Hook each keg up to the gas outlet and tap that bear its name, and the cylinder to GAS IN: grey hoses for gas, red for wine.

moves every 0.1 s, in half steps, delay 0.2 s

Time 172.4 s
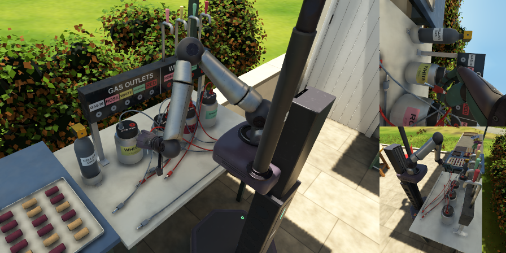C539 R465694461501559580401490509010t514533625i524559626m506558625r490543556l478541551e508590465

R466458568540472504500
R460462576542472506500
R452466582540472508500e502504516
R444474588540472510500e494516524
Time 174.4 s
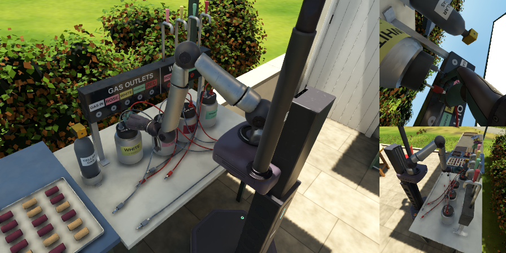C539 R442685495464507593407489465010t514533625i525559626m505557625r490543556l478541551e506596471

hold
hold
hold
hold
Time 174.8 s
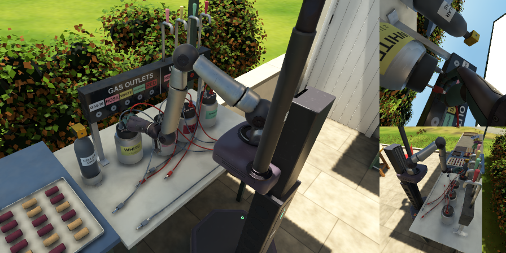C539 R442688495464507593407489465010t514533625i525559626m505557625r490543556l478541551e504598471

R502500500
R502504500
R502508500
R504514498
R504518498
R504522500
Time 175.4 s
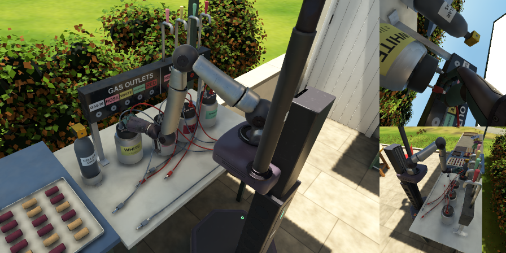C539 R442689495464507593407489465010t514533625i525559626m505557625r490543556l478541551e504599471

R504526500500500502500
R506528500498502502500
R506526500498502504500
R506530500
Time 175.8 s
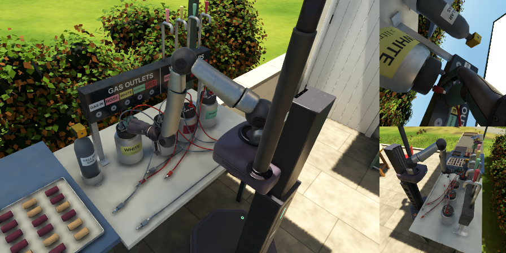C539 R442691495464506593407488465010t513534625i525559626m505558625r490543556l478541551e502602471

R506532502498500500500
R506532502
R504524502
hold
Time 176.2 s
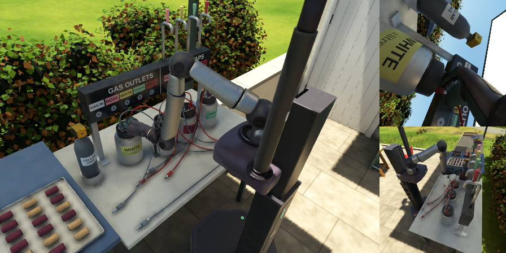C539 R442694495464505593407485465009t511534624i525559626m505558625r490543556l478541551e500607471

hold
hold
R504500500
R504490500
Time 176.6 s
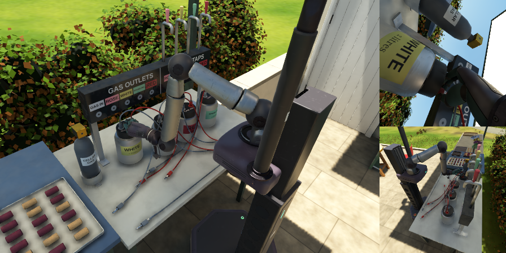C539 R442695495464505593408485465009t510534624i525559626m505558625r490543556l478541551e500608471

R504488500
hold
hold
hold
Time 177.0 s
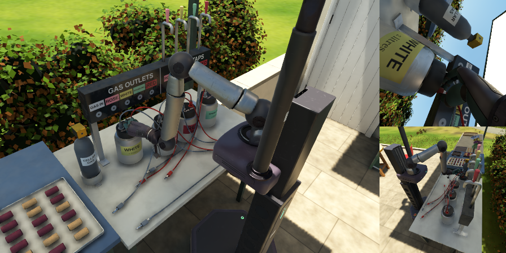C539 R442694495464506593407486465010t512534625i525559626m505558625r490543556l478541551e501606471

R502492500
hold
R502494500500500502500t504527489i496486494m500488494r500500501
R502496500t503514495i497494497m500496497r500499502l500499501
R502498500t502500499i499503499m501505500r500498505l501498506
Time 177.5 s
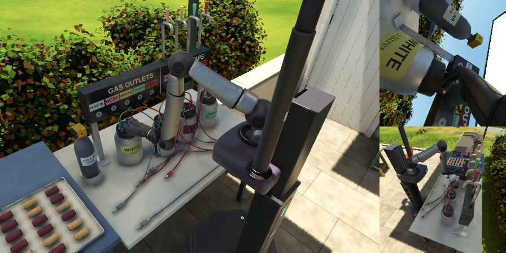C539 R442694495464507593407486465010t513534625i526559626m505558625r490543556l478541551e501605471

Rt501494499i499506499m501508500r500497508l501498505
Rt501494500i500507500m501508501r500498507
Rt500495500i499505500l500500502
Rt500498500i499502500m500501500r500500502l500500502
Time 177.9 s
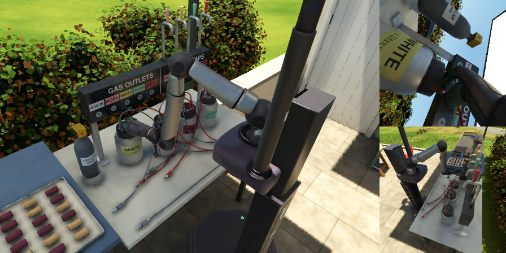C539 R442694495464506593407485465018t515530624i524563625m506564625r490540562l479539556e501605471

hold
Rt500501500i500499500r500500501l500500502
hold
R504498496t500503500m500499500
R508496488t501511497i500496499m500494498r500500498l501500499
R512494476t500505499i500498500m500497499r500501500l501500500e500498498
